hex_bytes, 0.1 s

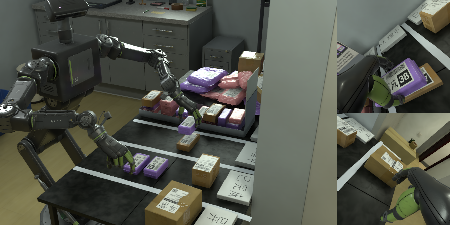R -196 887 1306, 7 100 -3, 89 -8 -44, 84, tips 15 -3 125, 23 96 125, 6 96 125, -10 40 66, -21 39 59. L 85 970 1808, 7 100 -3, -90 7 43, 61, tips 15 -9 124, 24 -85 125, 6 -85 125, -10 -42 56, -22 -42 51. Base. Camera 1073, -1 45 89, 100 2 0

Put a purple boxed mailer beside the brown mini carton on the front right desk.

7FC7FF8018008008002088008008008008008008008008008008008008008008008607FC82A7F57FE812849800800800800800800800800800800800800800800800800800800
